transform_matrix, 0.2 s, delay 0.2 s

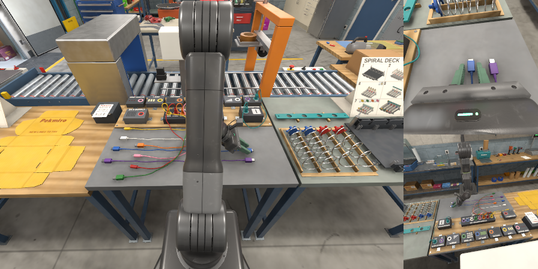R 408 -197 870, -1 -77 -64, -100 1 0, 28. Base. Head 0 45. Camera -87 0 1452, 71 0 -71, 0 -100 0
matrix: -0.002 -1.000 -0.009 0.408 -0.642 0.008 -0.767 -0.197 0.767 0.004 -0.642 0.870; gripper: 0.028
base: 0.000 0.000 0.000
head: 0.001 0.784

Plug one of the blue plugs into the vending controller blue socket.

matrix: -0.005 -1.000 -0.006 0.408 -0.643 0.008 -0.766 -0.197 0.766 0.000 -0.643 0.867
